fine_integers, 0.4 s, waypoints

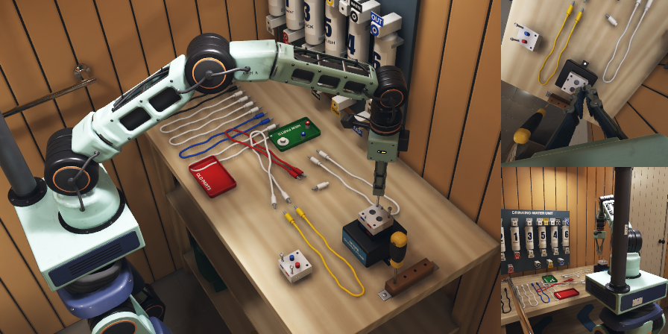R 616 -281 1030, 0 0 -100, 70 71 0, 7. Base. Camera -32 -977 2037, 31 64 -70, 86 -50 -9
61583,-28068,103015,-11949,-29046,-64,721,0,0,0

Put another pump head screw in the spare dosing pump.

61583,-28068,102515,-11938,-29028,-48,0,1,41,0
